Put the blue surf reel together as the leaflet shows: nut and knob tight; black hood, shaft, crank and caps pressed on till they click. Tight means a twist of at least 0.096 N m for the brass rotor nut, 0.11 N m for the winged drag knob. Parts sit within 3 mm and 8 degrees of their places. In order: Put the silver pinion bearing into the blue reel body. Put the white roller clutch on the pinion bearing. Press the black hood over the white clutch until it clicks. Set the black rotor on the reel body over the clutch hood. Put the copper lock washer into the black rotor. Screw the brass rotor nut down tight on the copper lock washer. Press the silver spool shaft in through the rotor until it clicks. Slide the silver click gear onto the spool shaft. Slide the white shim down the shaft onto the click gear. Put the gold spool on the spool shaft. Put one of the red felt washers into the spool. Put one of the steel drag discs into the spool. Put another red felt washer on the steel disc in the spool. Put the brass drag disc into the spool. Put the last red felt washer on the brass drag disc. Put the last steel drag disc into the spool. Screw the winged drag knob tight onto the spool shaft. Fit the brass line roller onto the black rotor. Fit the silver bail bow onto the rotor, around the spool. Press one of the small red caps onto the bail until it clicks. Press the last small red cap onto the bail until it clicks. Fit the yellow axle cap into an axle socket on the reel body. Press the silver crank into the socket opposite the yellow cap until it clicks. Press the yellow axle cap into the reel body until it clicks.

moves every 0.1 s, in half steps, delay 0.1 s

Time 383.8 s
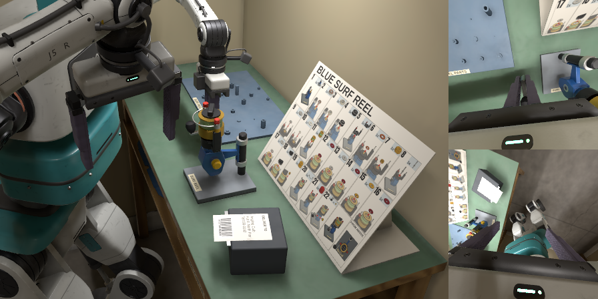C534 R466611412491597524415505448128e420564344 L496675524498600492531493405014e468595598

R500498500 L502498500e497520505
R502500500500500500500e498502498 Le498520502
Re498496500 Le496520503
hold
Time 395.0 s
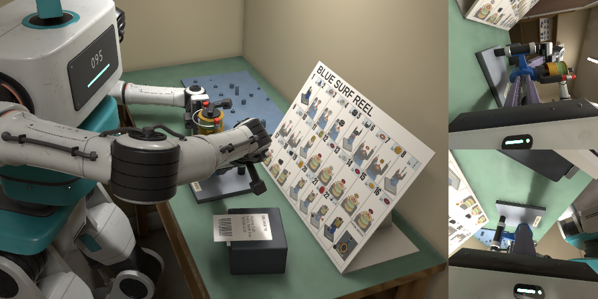C534 R501672481479574563405500468000e477595379 L495670497517501401500400499014e410663567

R489500518
hold
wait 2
R493498505 L503500493
R497498494 L499500504500500500500
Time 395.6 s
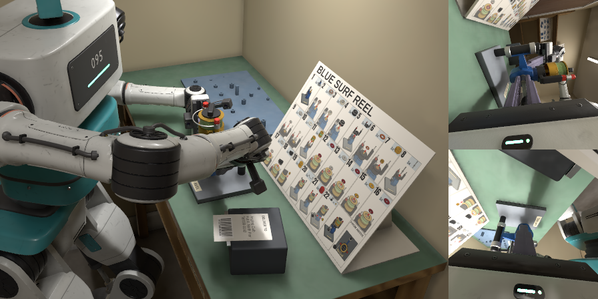C534 R501672481479574564405500468000e477595379 L495670497517501401501400499014e409663567

R500500492 L497500507
hold
hold
hold
hold
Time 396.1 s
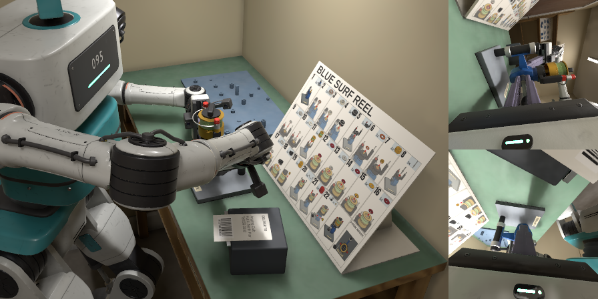C534 R501672479478573564405500468000e476596378 L495670497517501401501400499014e409663567

L500500500
hold
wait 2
L498500502500500500510
hold
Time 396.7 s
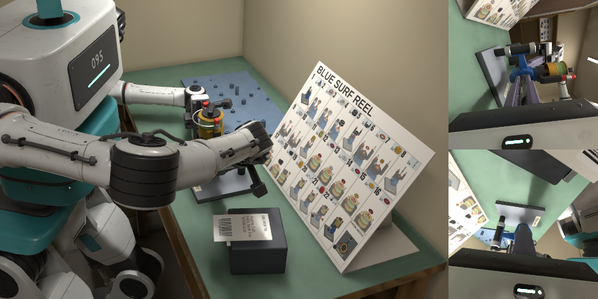C534 R501672480478573564405500468000e476596378 L495670497517501401501400499014e409663568

hold
hold
hold
hold
R501498496 L499500506
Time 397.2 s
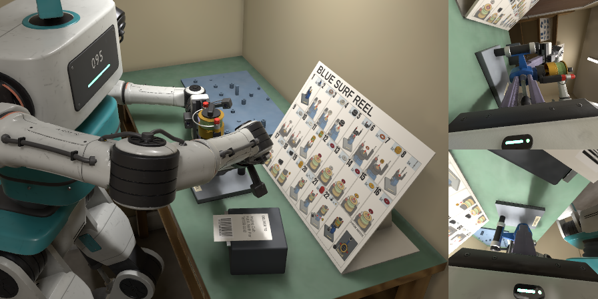C534 R501672480478573564405500468000e476596378 L495670497517501401500400499024e409663568

R505496483 L495500527
R510486469500500500540 L491500549
R516470456 L488498563
R518454448 L487492572500500500516
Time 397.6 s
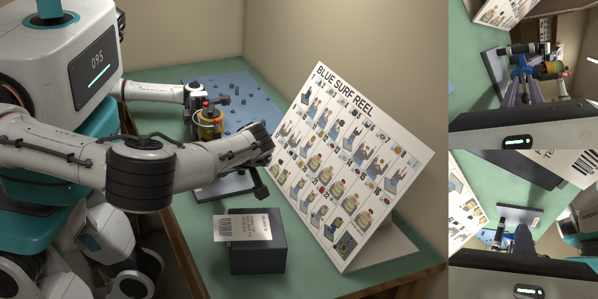C534 R503670476478573564405500468000e475596375 L494670503517501401501400499024e408661569

R520444443 L488486574
R520444445 L487482570
R518450454e484474481 L489482559
R513460463 L493484546
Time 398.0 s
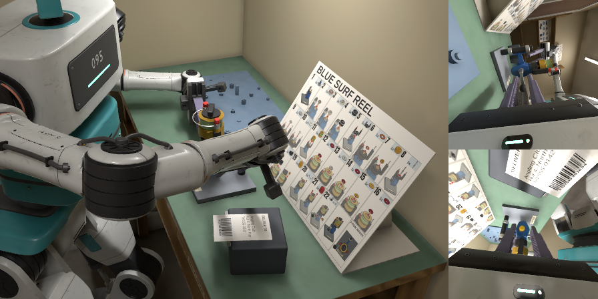C534 R507658462478573565405500468040e470590367 L491667521517502401500400498040e406656576

R509470474 L494490534
R505480485 L496496521
R503490493 L500498508
hold
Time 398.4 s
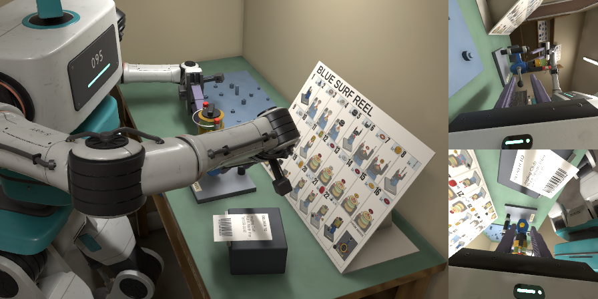C534 R509652457478573564405500468040e468588365 L490665527517501401501400499040e406654577

hold
L500500500
hold
hold
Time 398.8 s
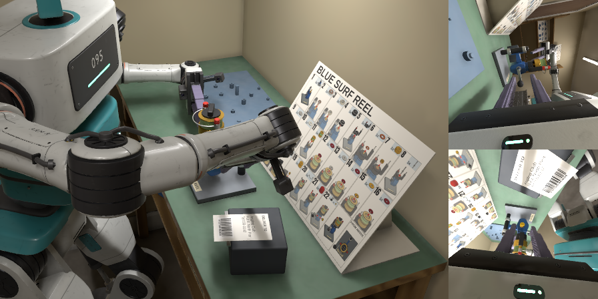C534 R509652457478573564405500468040e468588365 L490665527517501401501400499040e406654577

hold
hold
hold
hold
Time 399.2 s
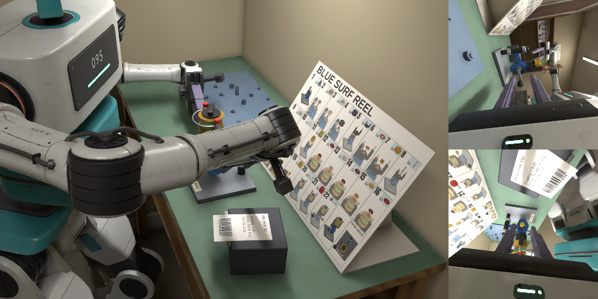C534 R509652457478573564405500468040e468588365 L490665527517501401501400499040e406655577

done
